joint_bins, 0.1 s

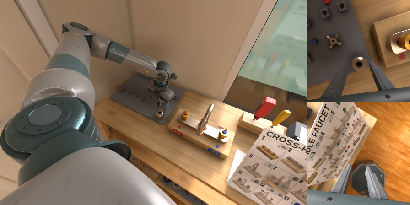R joints 103 58 -95 129 -81 90 -54, 463 -276 307, 0 0 -100, -82 -58 0, 40. L joints 84 69 -110 116 -104 68 -125, 478 408 81, 0 0 -100, 8 -100 0, 61. Torso joints 767. Base. Head 47 48. Camera 108 58 710, 45 49 -75, 73 -68 0

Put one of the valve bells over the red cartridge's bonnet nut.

128 128 128 128 128 128 128 79 124 126 127 126 125 124 129 121 128 128 128 128 128 128
